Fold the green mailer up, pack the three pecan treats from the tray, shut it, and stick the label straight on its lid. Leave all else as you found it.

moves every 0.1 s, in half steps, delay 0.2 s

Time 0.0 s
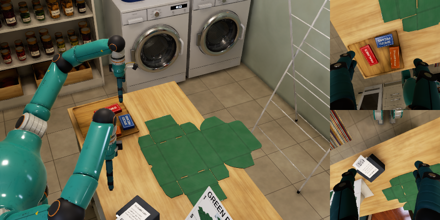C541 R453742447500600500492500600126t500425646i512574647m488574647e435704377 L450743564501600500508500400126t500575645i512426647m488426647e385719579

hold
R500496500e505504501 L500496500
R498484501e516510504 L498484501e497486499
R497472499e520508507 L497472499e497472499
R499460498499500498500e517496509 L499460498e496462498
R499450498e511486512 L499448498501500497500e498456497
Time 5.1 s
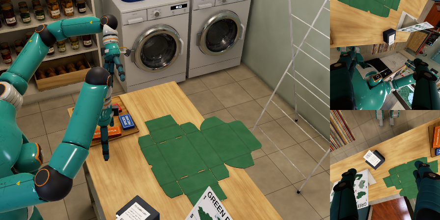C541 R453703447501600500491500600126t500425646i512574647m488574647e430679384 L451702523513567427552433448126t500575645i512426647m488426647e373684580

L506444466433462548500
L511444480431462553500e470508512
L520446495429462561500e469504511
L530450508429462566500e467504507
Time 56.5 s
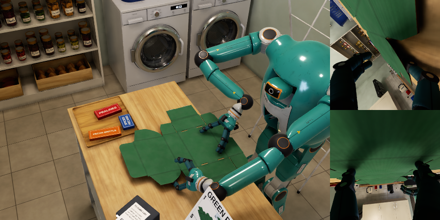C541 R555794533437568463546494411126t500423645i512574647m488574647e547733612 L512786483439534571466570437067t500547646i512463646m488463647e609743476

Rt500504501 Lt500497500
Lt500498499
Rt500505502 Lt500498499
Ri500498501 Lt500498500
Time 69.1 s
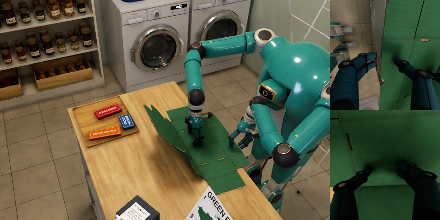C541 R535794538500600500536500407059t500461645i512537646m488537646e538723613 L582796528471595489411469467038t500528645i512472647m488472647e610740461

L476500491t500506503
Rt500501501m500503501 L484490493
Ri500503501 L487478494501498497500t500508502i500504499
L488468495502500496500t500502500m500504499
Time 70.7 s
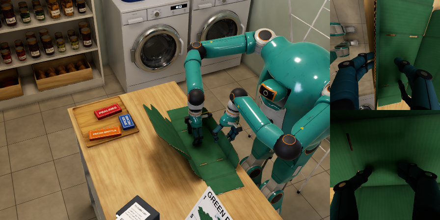C541 R534794538500600499534499406059t500462645i512538647m488538646e538724613 L562780522481598493408479466040t500529645i512472646m488472647e607726459

Rt500499501 L459514484
Ri500504501 L464516486m500504499
L473514490i500503500
L484510493i500502500m500504499
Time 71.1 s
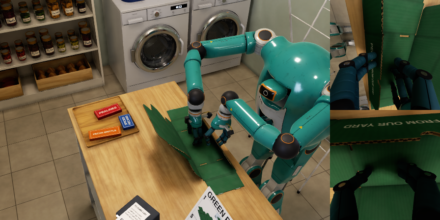C541 R534794538500600498534498406059t500461645i512537647m488537647e538724613 L554782519481598493408480466039t500529645i512474646m488473647e606727460

L502496499
Rt500498500m500505500 L519484505m500504499
L535480512m500503499
Ri500505500 L544484516i500501500
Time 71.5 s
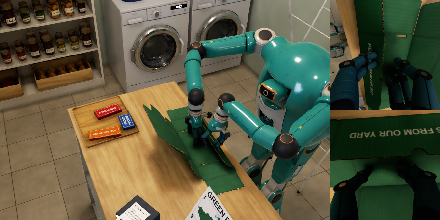C541 R534794538500600499534499406059t500461646i512537647m488538647e538724613 L552782518481598493408480466038t500529645i512474646m488474646e606727460

Ri500505501 L548494516i500499500m500501500
R501520502 L548500516t500496500i500501500m500500501
R507508500i500505501 L542488513502496499500t500495500i500499500m500498501
R516496495503502501500 L537470504507490500500
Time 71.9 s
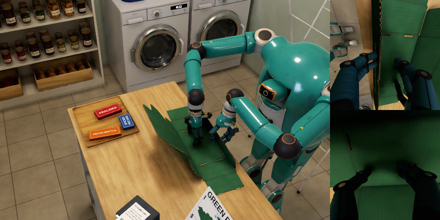C541 R534794538500600499534499406060t500461645i512537646m488539646e538724613 L561780521480598493408479466037t500529645i512475646m488475646e607726459

R538488485503508501500i500505501 L545456486519474505500t500495500
R555486475501516502500t500501500i500502500m500499500 L558456469531456505500t500495500
R566492474500518500500i500497500m500497500 L558476460540446498500t500495500
R561502479500516500500i500496499m500496500 L550502459547444489500t500495500
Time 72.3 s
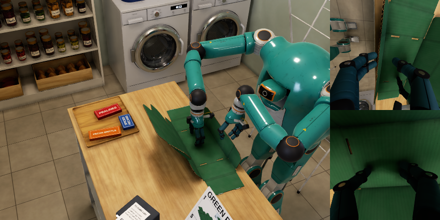C541 R538793537500600500532500405065t500460646i512542647m488542647e538723612 L570774522479598498413480455033t500524645i512474646m488474647e611725454

R548508491502512499500e503502485 L544518461549444485500t500495500
R532510503502504499500e500500496 L542526460548446484500t500495500
R521508509499494498500e500502504 L542528460548448484500t500496500
R516506512499490498500 L541528463549448481500t500496500
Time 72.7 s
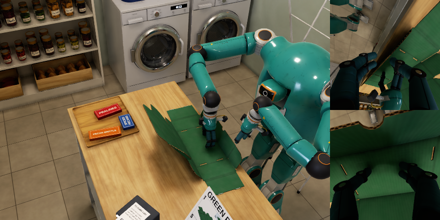C541 R550792533499600500520500402061t500460646i512539647m488539647e539724607 L582772514479595521439505421027t500518645i512474646m488474647e634730439

R509502508500492500500 L538530462549448481500t500496500
R505504504 L531536461548448479500t500496500
L516544463544450472500t500496500
L504550467541454467500t500496500
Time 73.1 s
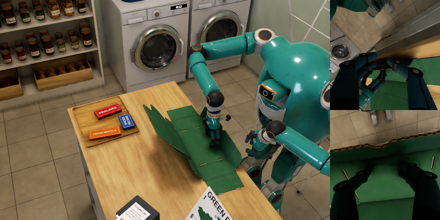C541 R554793535500600500525500403060t500461646i512538646m488538647e538724608 L591778506477585547477542412021t500513645i512474646m488474647e663732432

L497544474533464469500t500496500
L496532481524474477500t500498499i500502500m500503500
L498518492512486489500t500488494i500511497m500512497
Lt500498500i500505500m500505500
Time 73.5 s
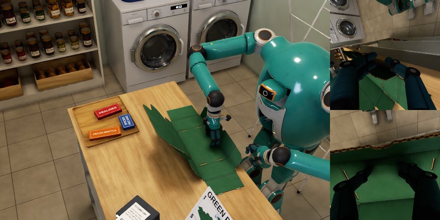C541 R554793535500600500525500403060t500461646i512538647m488538647e538724608 L593787499475573564517568429017t500508645i512474646m488474647e676735433

Li500503501m500504501
Lt500504503i500502501m500502501
Li500504500m500504500
Li500505500m500505500
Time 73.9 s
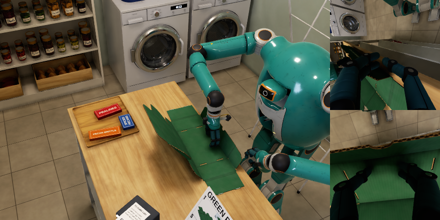C541 R554793535500600500525500403060t500461646i512538647m488538647e538724608 L592789498475571566525571434006t500503644i512480646m488480646e677737433

Li500504500m500505500
Li500504500m500505500
L500500500502500499500i500504500m500505500 B498500500
Li500504500m500505500 B496500500
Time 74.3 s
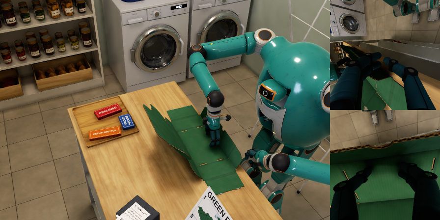C541 R554793535500600500525500403060t500461646i512538646m488538647e538724608 L592789498475571566525570433003t500505645i512484646m488485647e676737433

Li500504500m500505500 B495500500
Li500504500m500505500 B494500500
L500502500i500504500m500505500 B493500500
Li500504500 B493500500
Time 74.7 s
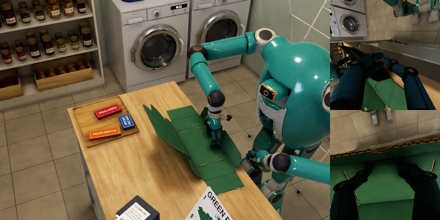C541 R555793536500600500525500403060t500461646i512538647m488538647e540724609 L594789499475571566525571434000t500505645i512489646m488491647e678737434

Li500505500 B492500500
Lt500490495i500507497m500508496 B491500500
Lt500478486i500516491m500518490 B490501500
Lt500474483i500519489m500521488 B489501500
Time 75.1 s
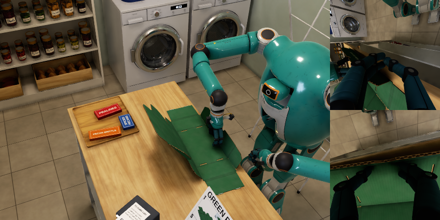C541 R558793537500600500525500403060t500461646i512538646m488538647e543724610 L596789500475571566525571434000t500505645i512493647m488495647e681737435

Lt500481489i500514493m500516492 B489500500
Lt500489493i500508496m500510495 B490500500
Lt500496498i500503499m500505498 B490500500
Lt500502500i500498501m500499500 B491500500
